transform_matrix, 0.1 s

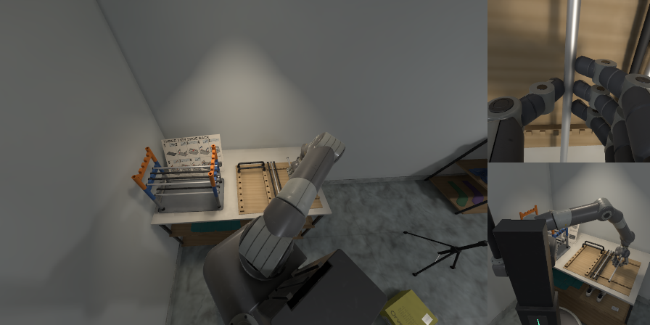R 347 -579 76, 4 6 -100, 50 86 7, 7, tips 0 -16 176, 30 15 178, 0 14 178, -30 14 178. Base. Head -35 50. Camera 3 112 1060, 52 -36 -77, -57 -82 0
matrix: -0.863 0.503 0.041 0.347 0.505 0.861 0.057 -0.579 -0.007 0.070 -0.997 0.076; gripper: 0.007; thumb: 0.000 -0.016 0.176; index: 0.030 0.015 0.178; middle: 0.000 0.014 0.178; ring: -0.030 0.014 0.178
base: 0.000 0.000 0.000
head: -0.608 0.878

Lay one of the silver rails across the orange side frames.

matrix: -0.854 0.519 0.035 0.359 0.520 0.852 0.062 -0.560 0.002 0.071 -0.997 0.122; gripper: 0.000; thumb: 0.000 -0.001 0.170; index: 0.030 0.007 0.176; middle: 0.000 0.007 0.175; ring: -0.030 0.006 0.175
